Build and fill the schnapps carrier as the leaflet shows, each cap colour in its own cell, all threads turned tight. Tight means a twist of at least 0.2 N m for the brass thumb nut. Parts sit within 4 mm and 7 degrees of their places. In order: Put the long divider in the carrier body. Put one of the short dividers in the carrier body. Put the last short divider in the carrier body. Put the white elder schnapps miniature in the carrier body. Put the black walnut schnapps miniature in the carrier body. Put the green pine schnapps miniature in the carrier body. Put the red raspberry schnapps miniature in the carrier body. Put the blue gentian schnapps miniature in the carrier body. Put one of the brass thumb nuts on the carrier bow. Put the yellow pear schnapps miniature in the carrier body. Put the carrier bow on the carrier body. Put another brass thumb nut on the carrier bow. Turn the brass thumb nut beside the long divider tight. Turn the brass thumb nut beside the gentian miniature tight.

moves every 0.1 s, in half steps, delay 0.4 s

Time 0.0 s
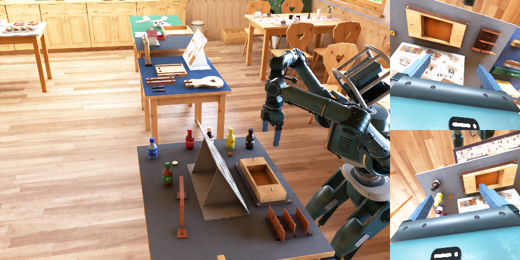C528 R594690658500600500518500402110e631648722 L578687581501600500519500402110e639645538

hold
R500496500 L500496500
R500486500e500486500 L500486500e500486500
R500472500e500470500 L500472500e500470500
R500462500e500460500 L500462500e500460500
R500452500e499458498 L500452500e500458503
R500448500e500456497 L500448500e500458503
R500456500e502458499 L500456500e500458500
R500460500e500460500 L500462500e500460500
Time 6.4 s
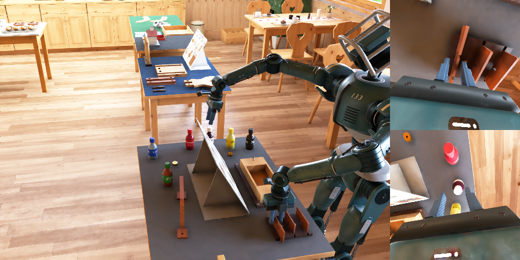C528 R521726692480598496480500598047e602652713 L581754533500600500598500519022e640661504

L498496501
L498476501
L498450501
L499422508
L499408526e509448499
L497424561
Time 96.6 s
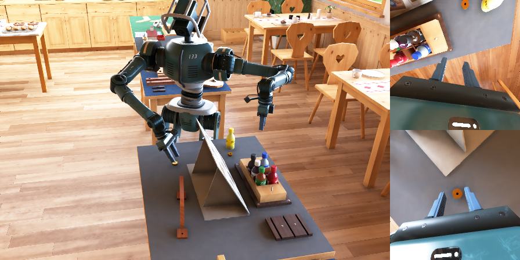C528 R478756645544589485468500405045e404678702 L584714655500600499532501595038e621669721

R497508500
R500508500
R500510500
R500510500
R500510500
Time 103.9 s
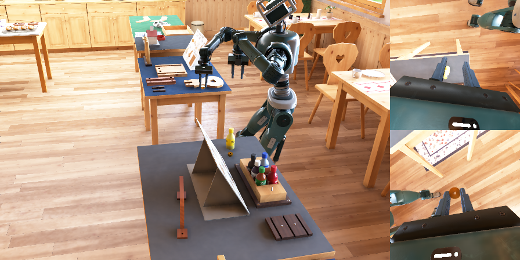C528 R517723809493588453401500516025e561661897 L562684746500600500599500485038e596655684

B460511449
B463510454
B467508459
B472507464
B476506469
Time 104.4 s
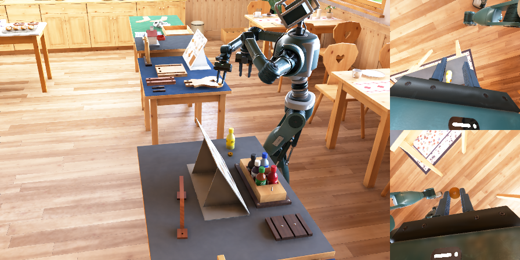C528 R545723824482588456408500539025e608661899 L573684752500600500592500461038e591655684

B480505475
B485504481
B490503487
B494501493
hold
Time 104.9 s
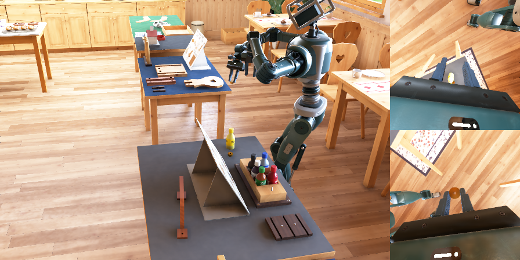C528 R564723830475588460415500552025e638661895 L581684755500600500585500448038e588655685

B499502500
B497505500
B495507500
B493509500
B492512500
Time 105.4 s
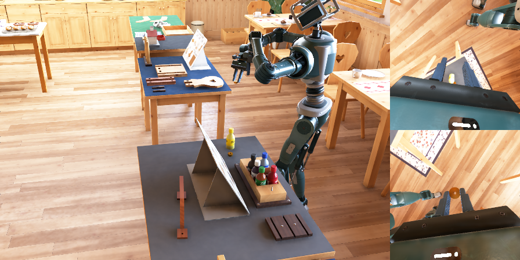C528 R570723832474588461417500556025e646661893 L583684756500600500583500444038e588655685

B490515500
B489517501
B488519501
B486521500
B484523500
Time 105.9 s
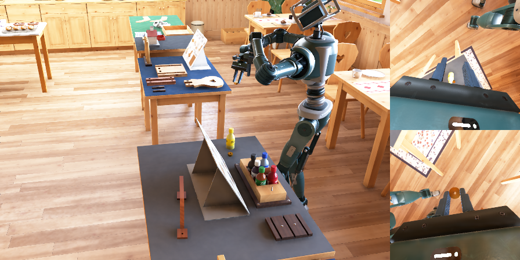C528 R570723827474588461417500556025e646661888 L583684752500600500583500444038e587655680

B483525500
B482526501
B481528501
B480530500
B479532500
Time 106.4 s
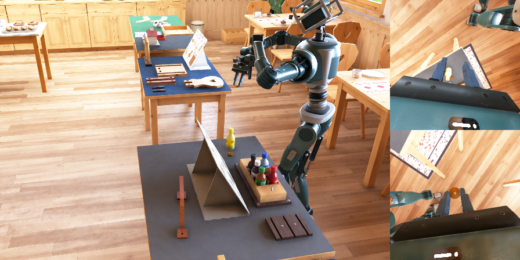C528 R569724815474588461417500556025e646661875 L583684739500600500583500444038e588655667

B478534501
B477535501
B476535500
B475536500
B475538501
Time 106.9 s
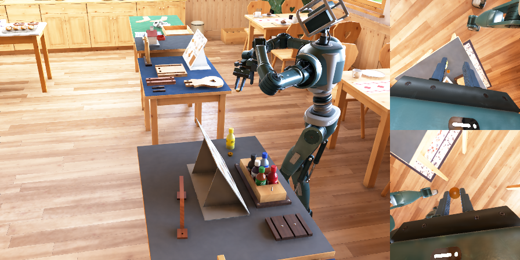C528 R570724794474588461417500556025e646661855 L583684718500600500583500444038e588655647

B474539501
B474539501
B474539501
B474539501
B473539500
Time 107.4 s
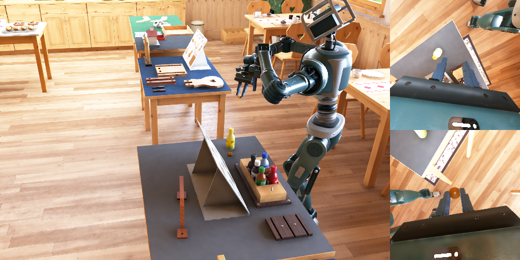C528 R570723772474588460417500556025e646661831 L584684696500600500583500445038e588655623

B473539500
B473540501
B474539501
B474538501
B475538501
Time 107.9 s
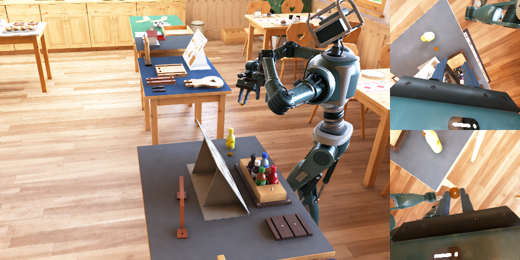C528 R570724746474588460417500555025e646661805 L584684670500600500583500445038e589655596

B475537500
B476536500
B477535501
B478534501
B478532500
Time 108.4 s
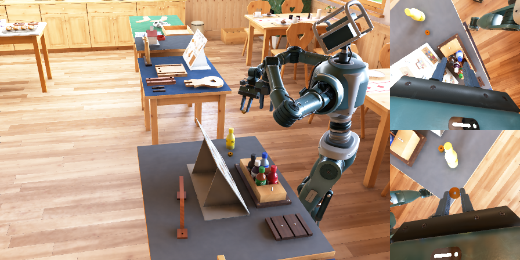C528 R570724717474588460416500555025e646661779 L584684641500600500584500445038e589655570

B479530500
B481529501
B482527501
B483526500
B484524500
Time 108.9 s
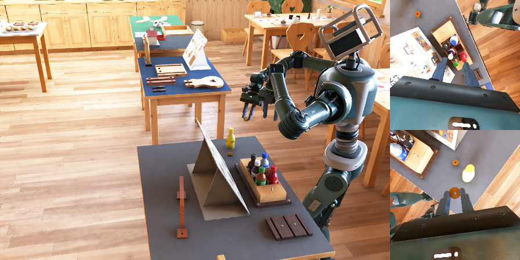C528 R570724693474588460416500555025e646661756 L585684618500600500584500445038e590655547

B485521501
R500500500 B487519501
B489517500
B490515500
B492512500
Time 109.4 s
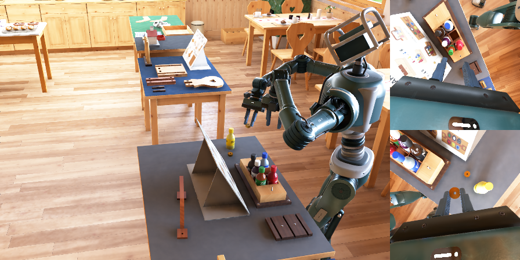C528 R570723675474588460416500555025e646661738 L585684600500600500584500445038e590655529

B493510500
B495508500
B497505500
B498503500
hold
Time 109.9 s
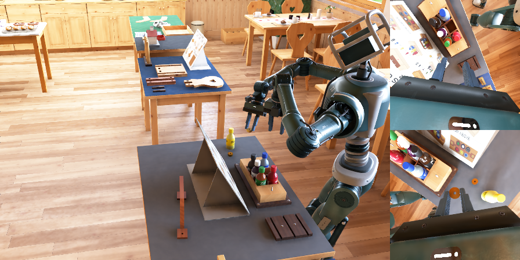C528 R570724665474588460416500555025e646661727 L585684589500600500584500446038e591655518

hold
hold
hold
R517498513 L492508523502500499508
R537494527 L482518547
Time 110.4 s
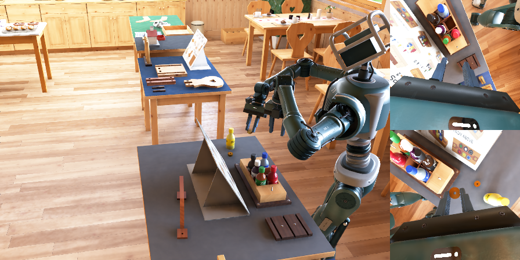C528 R571723661474588460416500555025e646661724 L585684586500600500584500446038e591655515

R560490548 L474530576503500498500
R578488560 L466538599505500496500
R587488565 L463542609506500498500
R589486569 L461542613506500498500e444476590
R590486570 L461542613508500497500
R592486569e607488539 L459542611508500497500
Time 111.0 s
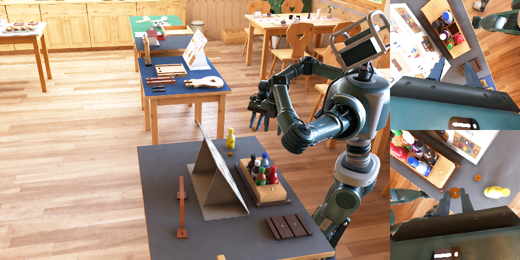C528 R578722667474588460416500555025e653659731 L582688596501600501584500445046e584652522

R592486569 L458544612506500498500
R592486569 L458544612506500498500
R590486570 L459542614508500497500
R589486569 L459542614509500499500e484516601
R589486569 L459542614507500500500e492518605
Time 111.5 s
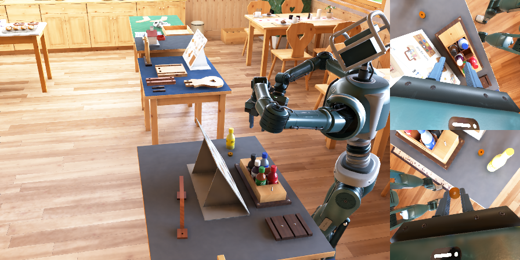C528 R602718686474588460416500555025e681657745 L571700626505600506584499445046e569647547

R588486567 L458542612506502498500e500524609
R578488560500498500500 L458542612508502497500
R564490550 L459542611509500499500
R545498534 L463538599
R527504520 L469534584504500499500
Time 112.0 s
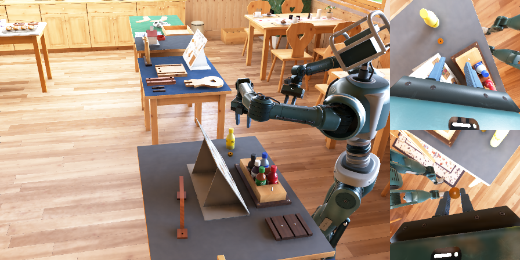C528 R627714705474588461416500555025e713658747 L561712657508599511584499445046e563651576

R511504509 L478530555504500499500
R502502503 L487528527
L494516509
L497506502
hold
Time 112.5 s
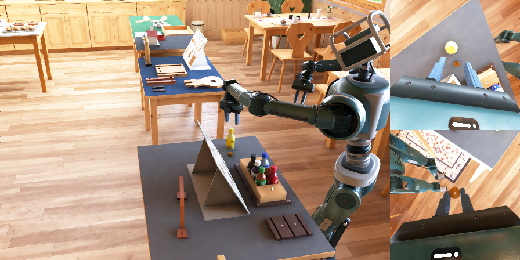C528 R643713716474588460416500554025e732660742 L551723685512598516583499444046e569661605

L500500500
L503502500
L507514507
L514528512
L514538512
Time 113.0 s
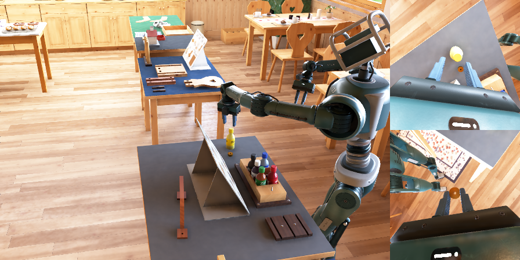C528 R643713717474588460416500554025e732660742 L549727689511598517583500444046e571664610

L507540507
L503538500
L500530500503500500460
L500516500503500500460
L500506500500500500460
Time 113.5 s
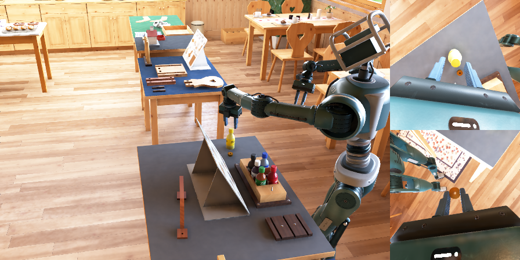C528 R643713717474588460416500554025e732660742 L552732691512598517583500444046e572667612

hold
hold
hold
L500496500
L503476493500502500500
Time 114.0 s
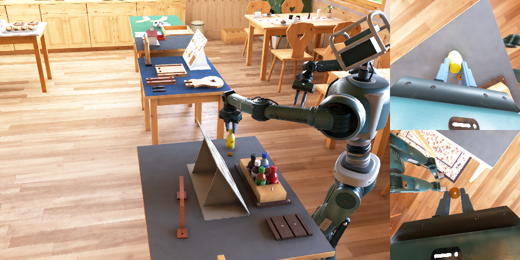C528 R643713717474588460416500554025e732660742 L552739691511598518583500444025e573670612

L507452483500504500500
L521440450500512500500
L535440418500522500500
L542442401500528497500
L545442396500528497500
L546444393499530498500e486464392
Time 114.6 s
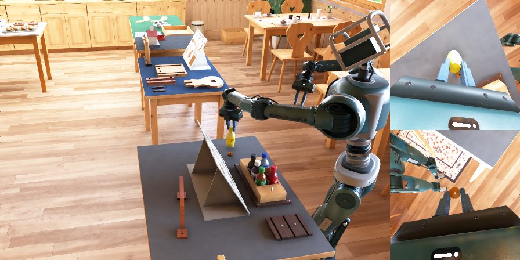C528 R643713717474588460416500554025e732660742 L553734689512598517582500443024e571667609

L545444391499530498500e495466398
L545444391499530498500e503472399
L545444391499530498500e510480401
L546444393499530498500e517484404
L546444393499530498500e524484404
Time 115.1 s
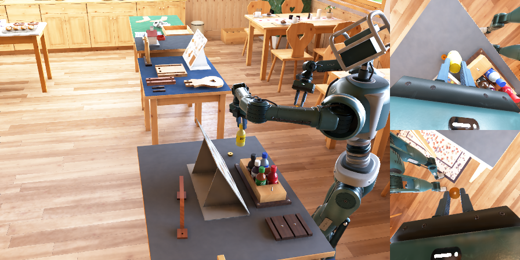C528 R643713717474588460416500554025e732660742 L562719666515598515568501427024e563657580

L545444391499530498500
L543444392499530498500
L542464398499528498500
L538492409499526498500
L525534440499518498500
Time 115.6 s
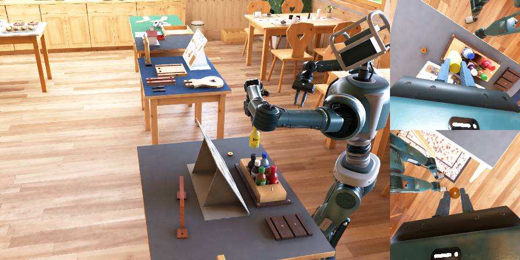C528 R643713717474588460416500554025e732660742 L574704636518598510545501411024e567651552

L510570473
L503586493
L500582497e502516496
L502564499
L500544500
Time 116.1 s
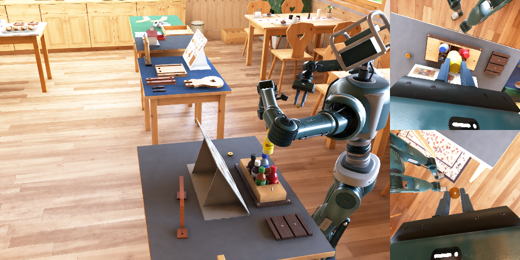C528 R643713717474588460416500554025e732660742 L586698609520598505521501402024e577654531

L500522500
L499506498
hold
L500498500500502500500
hold
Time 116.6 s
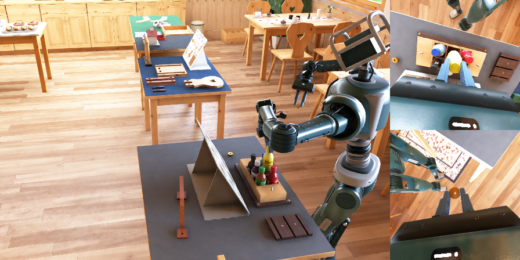C528 R643713717474588460416500554025e732661742 L586718608521598505520500402024e577659530

hold
L507506507500500503500
L514514512
L510520510
L505524504
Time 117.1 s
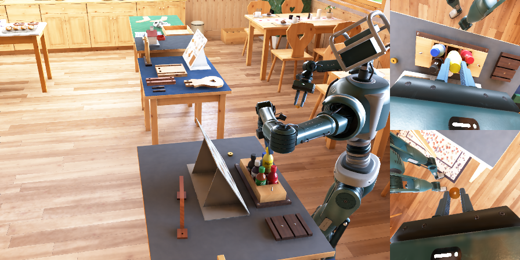C528 R643713717474588460416500554025e732661742 L586719608521598504519500402024e577659530

L500528500
L500528500
L500532500
L500534500
L499532498
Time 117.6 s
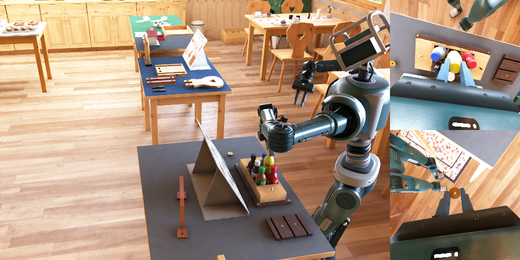C528 R643713717474588460416500554025e732661742 L588723609520598504519500402024e575660532

L500528500
L502522499
L500516500500500500514
L500508500
L500506500
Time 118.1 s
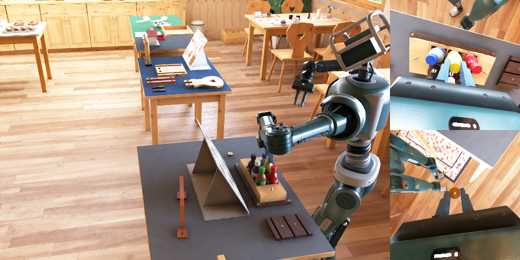C528 R643713717474588460416500554025e732661742 L588732610520598504519500402024e575663533

hold
L500496500
L500474500
L497446500500498500500
L486418495500494500500
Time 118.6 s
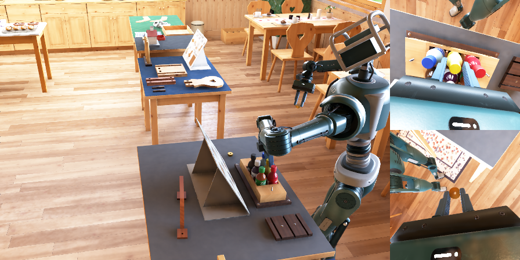C528 R643713717474588460416500554025e732661742 L588736610520598504519500402038e574664534

L471400487500488503500e518466474
L443404472498478504500
L419418460497468502500
L404430453497462502500
L399436452496460505500
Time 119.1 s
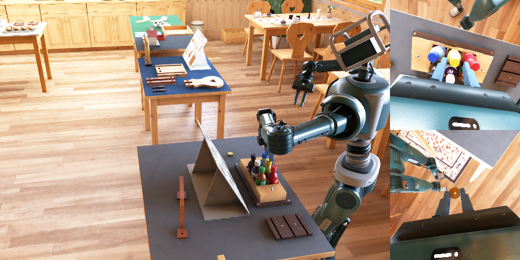C528 R643713717474588460416500554025e732661742 L586725609519598505521500402038e576661531

L399438452496462505500
L398438451496462505500
L395440450495460506500
L394446449495458506500e489480515
L390458447494460505500
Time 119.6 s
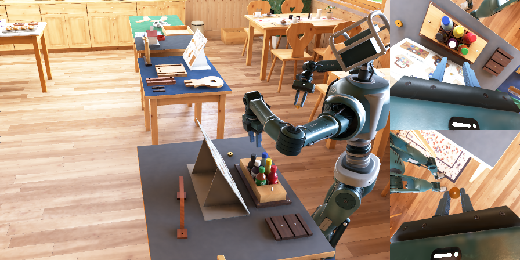C528 R643713717474588460416500554025e732661742 L565703599514599508549500413038e582657523

L386472444494460505500
L385490443494458505500
L386510444494456505500
L395542447494456505500
L407572454491456504500
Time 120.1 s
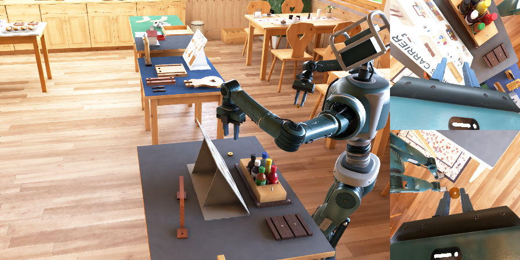C528 R643713717474588460416500554025e732660742 L536687585507599508578500437038e581653526

L425596461491456504500
L442610471492460503500
L455606476492464503500e483524532
L463594480494470505500
L475568486495482504500
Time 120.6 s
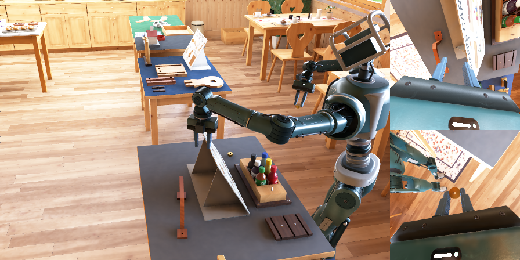C528 R643713717474588460416500554025e732660742 L507694571502600505596499474038e573653536

L488546494498492501500
L496524498
hold
L500502500
hold
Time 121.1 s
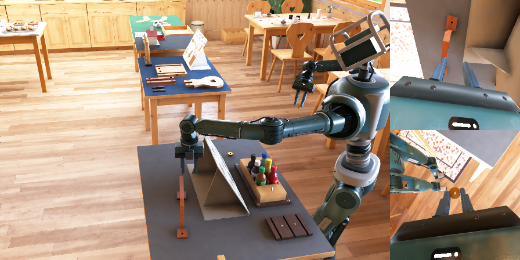C528 R643713717474588460416500554025e732660742 L496719565500600500600500503038e569660545

hold
B505504500
B511511500
B513514500
B510510500
hold
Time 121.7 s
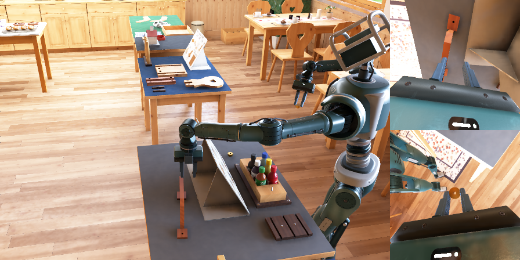C528 R643713717474588460416500554025e732660742 L495722564500600500600500504038e568661545

hold
hold
hold
hold
hold
